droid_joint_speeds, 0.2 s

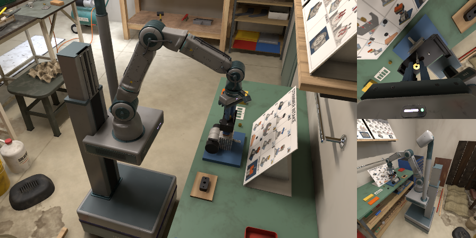R joints -14 18 -9 98 3 64 -138, 539 63 179, 0 0 -100, -61 -79 0, 16. Torso joints 384. Base. Camera 621 -967 987, -23 74 -63, 96 30 0

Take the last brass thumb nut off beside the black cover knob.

[0.26, -0.01, 0.33, -0.04, -0.14, 0.06, -1.68, 0.90, 0.000, 0.000, 0.000, 0.00]
